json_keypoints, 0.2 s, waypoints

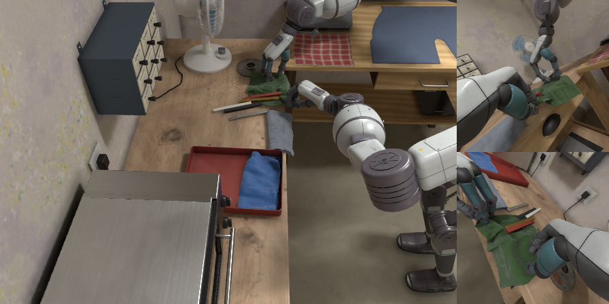R 764 -337 854, 0 -1 -100, 82 58 -1, 24, tips 21 36 153, 30 80 154, 6 81 154. L 692 -178 845, 50 -35 -79, -66 44 -61, 0, tips 21 -48 153, 31 -64 155, 6 -61 154. Base. Camera 791 1004 1855, 9 -67 -74, -100 -9 -4
{"right": {"points": [764.4, -336.0, 974.4, 746.2, -349.8, 854.6, 782.3, -324.4, 854.3], "thumb": [21.4, 35.8, 153.3], "index": [30.1, 80.1, 154.3], "middle": [5.7, 80.5, 154.2]}, "left": {"points": [632.2, -136.4, 939.5, 685.9, -173.8, 838.4, 699.1, -182.6, 850.7], "thumb": [20.7, -48.1, 153.4], "index": [30.7, -63.6, 155.2], "middle": [6.3, -60.7, 154.1]}, "base": [0.0, 0.0, 0.000]}

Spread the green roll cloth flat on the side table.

{"right": {"points": [764.1, -336.0, 970.2, 746.0, -349.9, 850.4, 781.9, -324.5, 850.1], "thumb": [21.6, 35.8, 153.4], "index": [30.1, 80.4, 154.4], "middle": [5.7, 80.8, 154.1]}, "left": {"points": [631.8, -136.4, 939.5, 685.5, -173.8, 838.5, 698.7, -182.6, 850.7], "thumb": [23.1, -64.0, 147.9], "index": [29.3, -51.3, 150.3], "middle": [6.6, -56.5, 152.0]}, "base": [0.2, -0.2, 0.000]}
